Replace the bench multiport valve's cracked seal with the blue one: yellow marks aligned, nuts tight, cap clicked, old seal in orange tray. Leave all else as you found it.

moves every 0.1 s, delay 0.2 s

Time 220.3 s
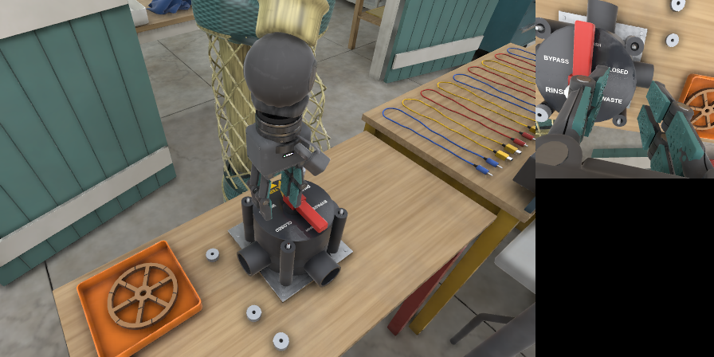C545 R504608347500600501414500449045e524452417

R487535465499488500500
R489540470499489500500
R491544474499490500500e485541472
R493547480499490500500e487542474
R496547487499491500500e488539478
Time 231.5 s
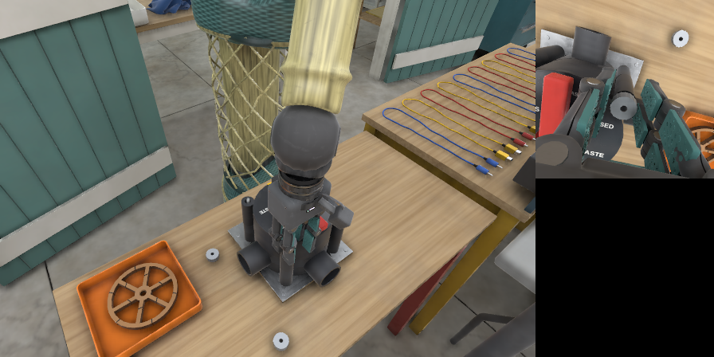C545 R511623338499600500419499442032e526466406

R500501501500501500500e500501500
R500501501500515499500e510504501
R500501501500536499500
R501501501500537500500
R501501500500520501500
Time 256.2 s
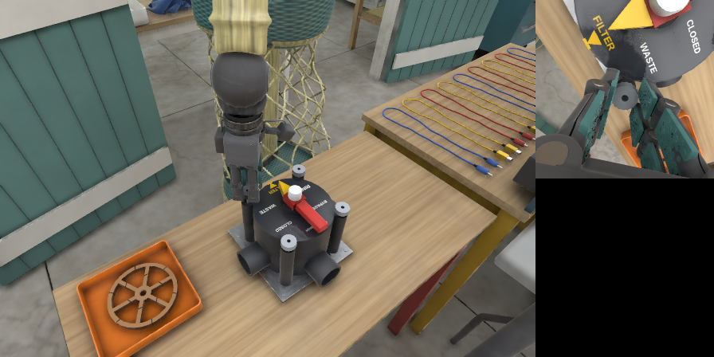C545 R491619366500600500487500401025e494450413

R500504501500504500500
R500503501500523500500
R501500501500543500500
R501500500500553500500
R501500500501551500500e534505501
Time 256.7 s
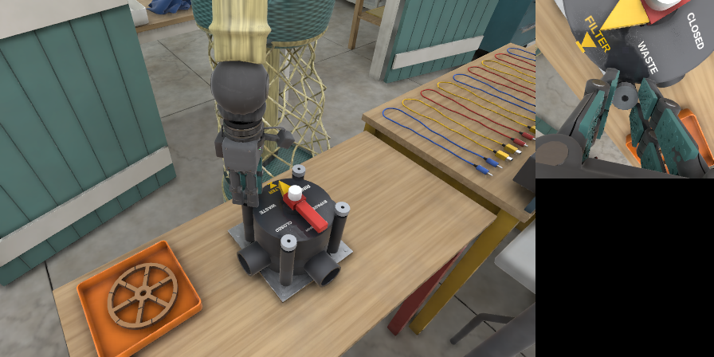C545 R491622366500600500473500404025e496452411

R501500500500532500500
R501500500500511500500
hold
R501500501500500500500
R501500501500500500510
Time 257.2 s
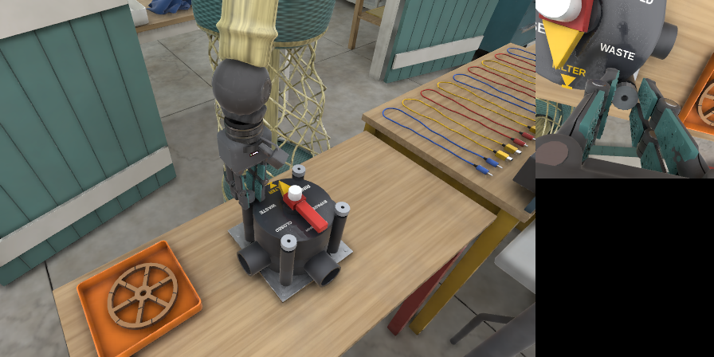C545 R491622366500600500419500442025e507453411

R501500500500500500508
hold
hold
R501500499
R503500489
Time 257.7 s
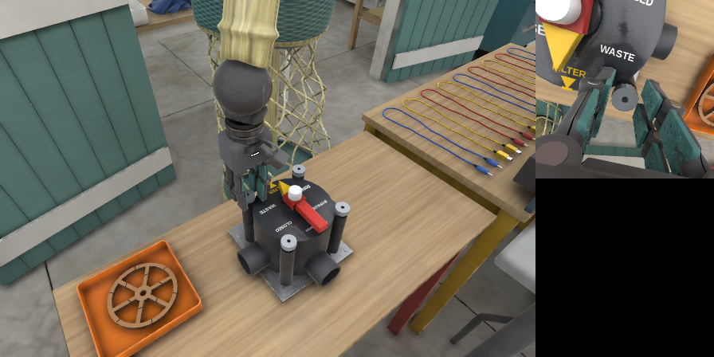C545 R491622366500600500419500442033e508453411

R506500480
R512501489
R512501505
R496500526
R480499539
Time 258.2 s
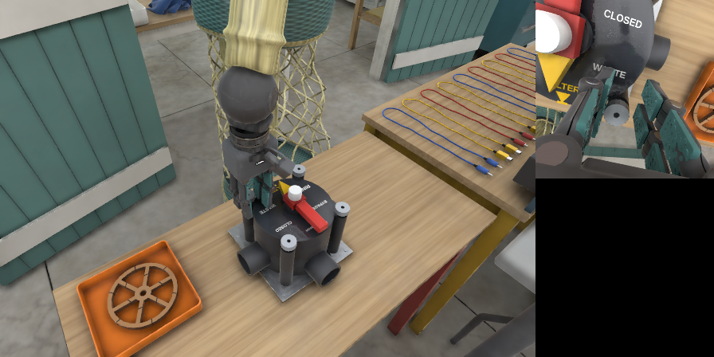C545 R494622361500600501419500442034e511456410

R476498527
R485498503
R506499476
R521501464e529514493
R523501477
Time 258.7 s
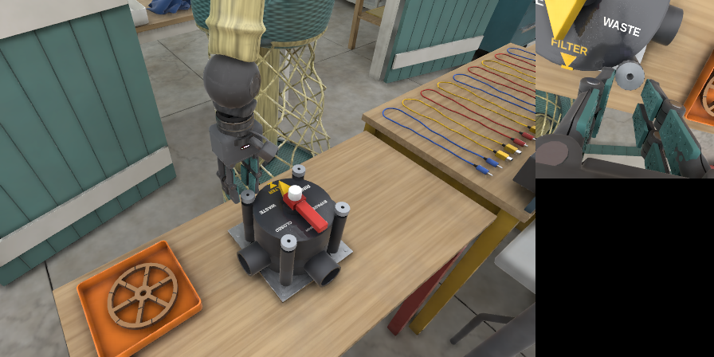C545 R487622370500600499419500442033e502452412

R517500500
R496499525
R480498539
R477498527
R485498503
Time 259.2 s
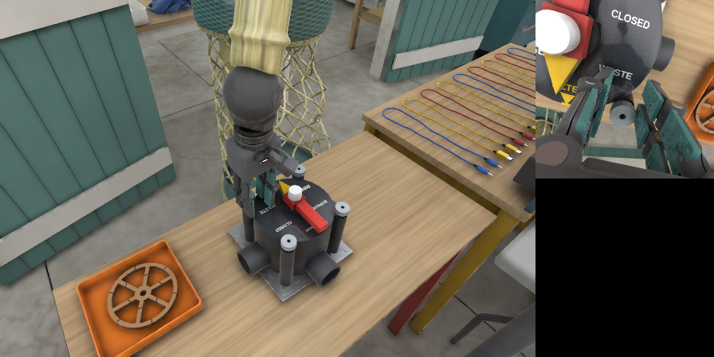C545 R493623365499600500419499442035e510454411

R505499476
R521501463
R524501476
R517500500e517501503
R496499526e494491506
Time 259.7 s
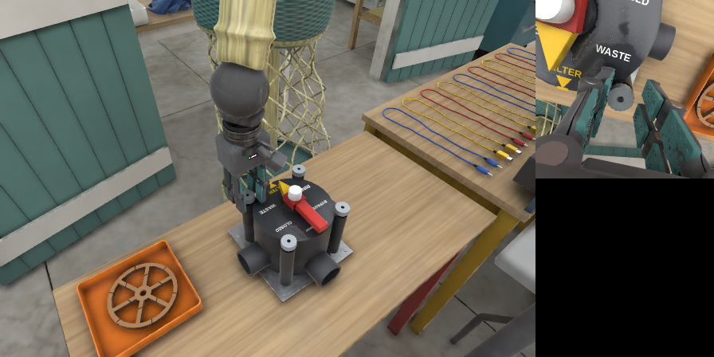C545 R490622365500600500419500441034e508455410

R479498539e474487506
R477498527e473492502
R485498503e487500498
R505499476501500500500e511509494
R521501464e527514493
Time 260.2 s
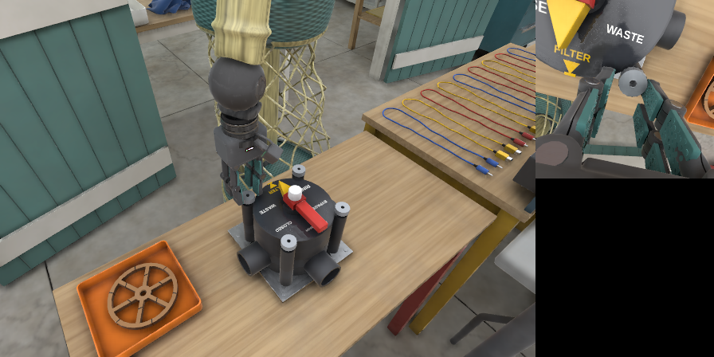C545 R488623371500600499419499442033e503452412

R524501476e527509498
R517500500e515500503
R497499525e492491506
R479499539e473487506
R476499528
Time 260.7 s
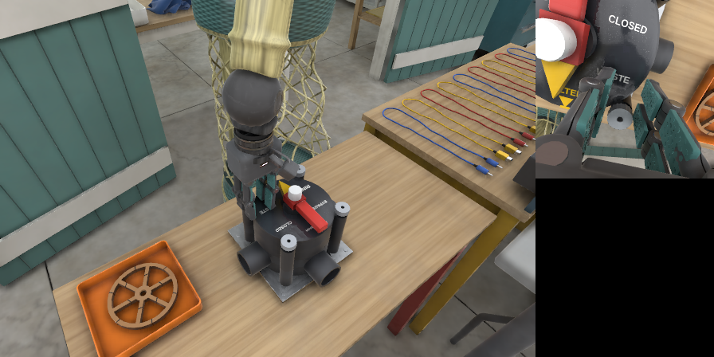C545 R495623362500600501419500442034e512455410

R483499506
R504499478
R521500464
R525501475
R520500494
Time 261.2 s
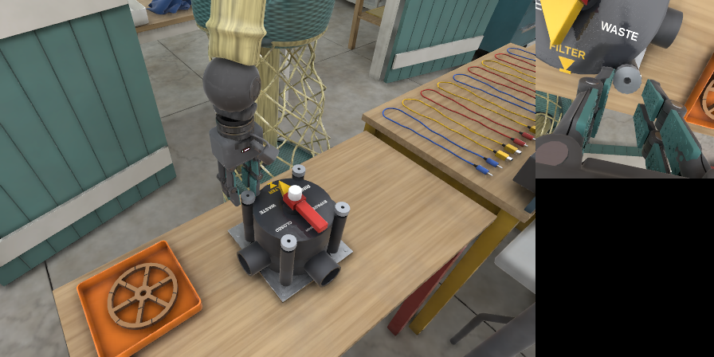C545 R487622370500600500419501441034e504454410

R500500512
R486498518
R487498514500501499483
R495499505
hold
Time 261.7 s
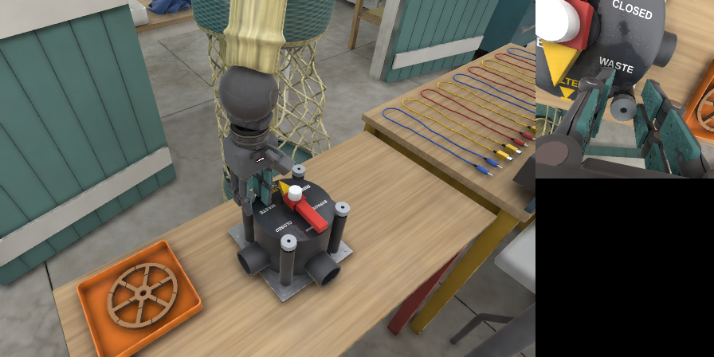C545 R492623365500600500419500441033e508454411

hold
R501501501500512500500
R501501501500534500500e526506500
R502501500500538500500
R502501500500522500500
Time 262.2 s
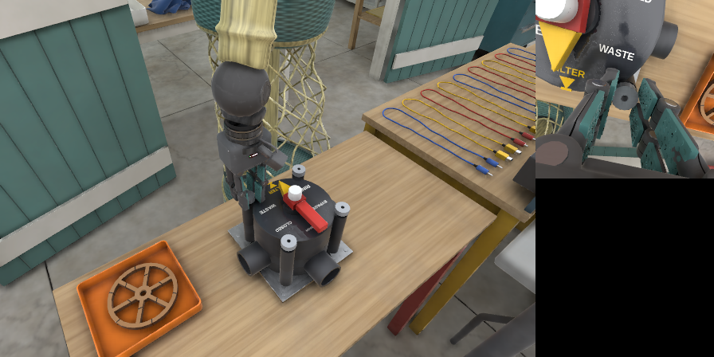C545 R491622366500600500418500443025e507454411

hold
R501500501500503500500
hold
hold
R501499500500500500500
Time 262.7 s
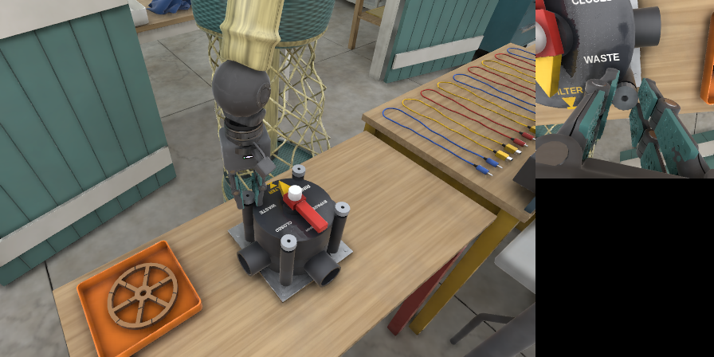C545 R491622366500600500403500477025e514455411

hold
hold
hold
R501499500500500500520
hold
hold
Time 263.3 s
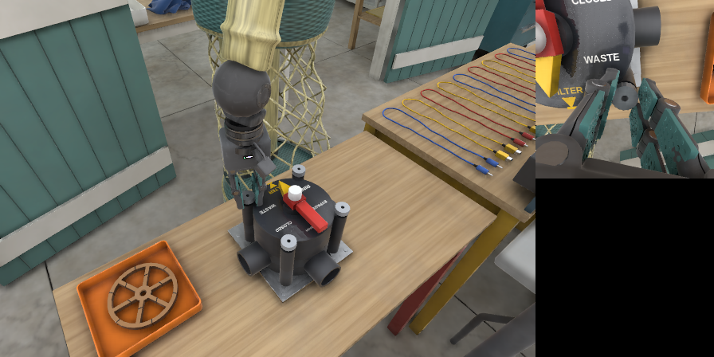C545 R491622366500600500403500477025e515455411

R500500501
R500497501500501500500
R501490501500502500500
R502481502500502500527
R503469504
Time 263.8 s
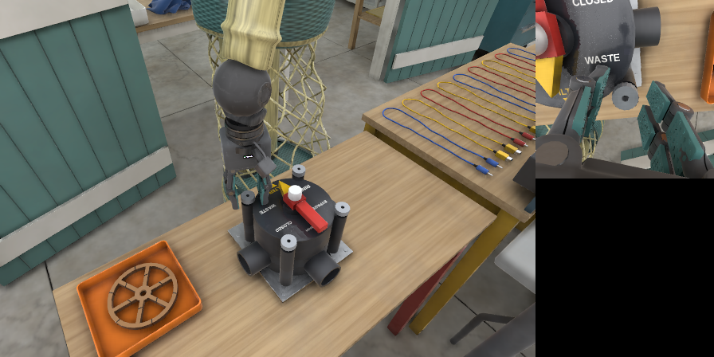C545 R491622366500600501402500478045e515455411

R506461506500500500540
R510458510500499500540
R516461515500500500528e522476536
R520469519e525480535
R522479521
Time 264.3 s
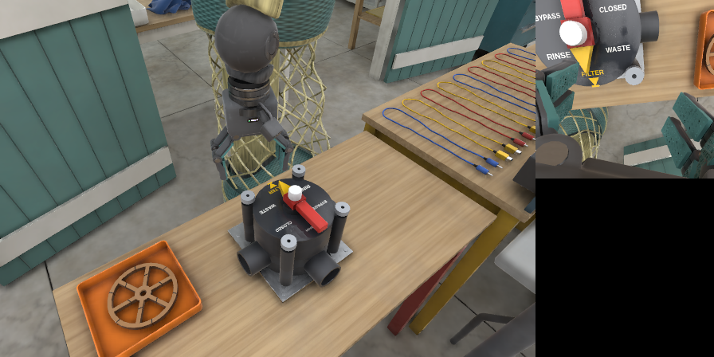C545 R494604370500600500402500479106e521444424

R518489517
R512496511
hold
hold
hold
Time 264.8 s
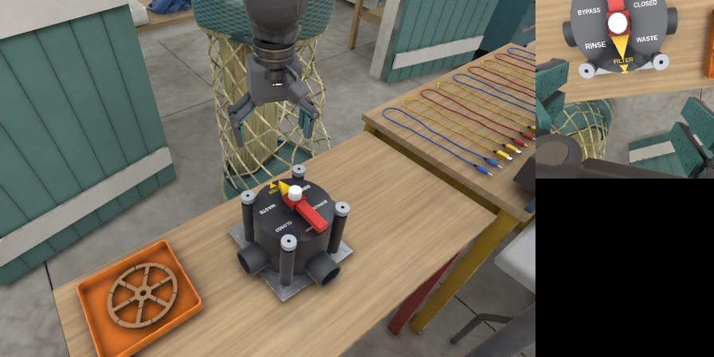C545 R503596378500600500402500479112e530437438

hold
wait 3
R501500501
hold
hold
R500500500
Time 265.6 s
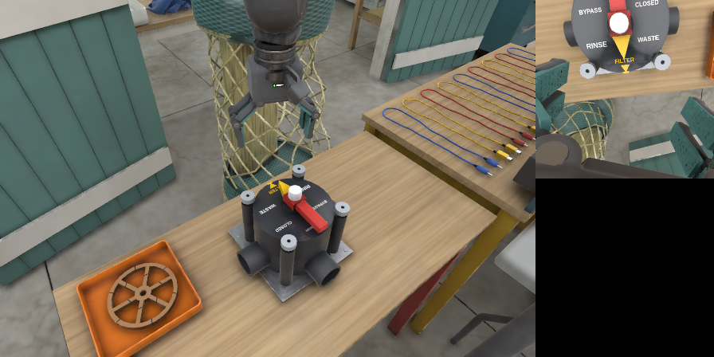C545 R503596378500600500402500479112e530437437

hold
hold
hold
hold
hold
hold
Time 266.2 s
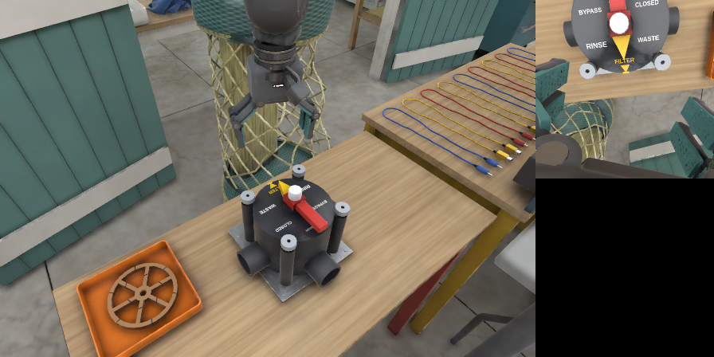C545 R503596378500600500402500479112e530437437

hold
hold
hold
hold
hold
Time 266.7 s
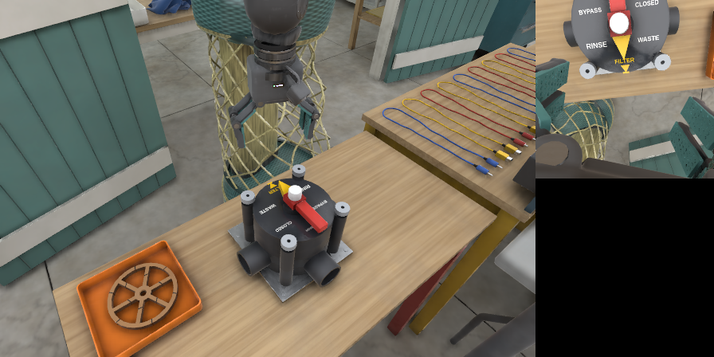C545 R503596378500600500402500479112e530437437

done
